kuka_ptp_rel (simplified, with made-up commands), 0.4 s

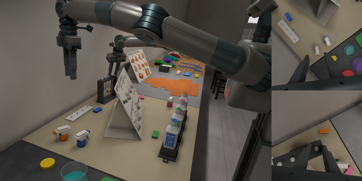R joints 94 9 -101 46 -100 80 -106, 867 -158 180, 28 -21 -94, -59 -81 1, 37. L joints 112 25 -123 39 -60 91 68, 791 381 319, 0 0 -100, -87 50 0, 49. Torso joints 748. Base. Camera 273 996 563, 31 -88 -36, -93 -36 9

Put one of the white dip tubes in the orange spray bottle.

R: PTP_REL {A1 0.04, A2 0.41, A3 -0.14, A4 0.96, A5 -0.34, A6 -0.28, A7 0.74}
R: GRIP(11.5)
L: PTP_REL {A1 -0.02, A2 -0.03, A3 0.00, A4 -0.05, A5 0.00, A6 0.02, A7 -0.02}
